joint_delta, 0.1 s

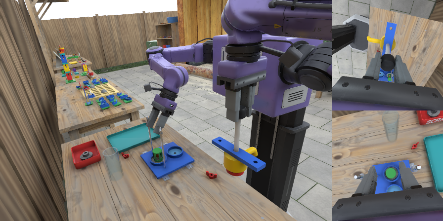R joints 90 44 82 132 -102 -95 -66, 454 -76 173, 56 8 -82, 14 -99 0, 52. L joints 141 72 68 135 77 122 118, 330 236 326, 0 0 -100, 99 14 0, 31. Torso joints 715. Base. Camera 616 547 525, -30 -86 -41, -92 37 -10

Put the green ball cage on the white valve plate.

R577501558496645454488514 L501500501499500501499469
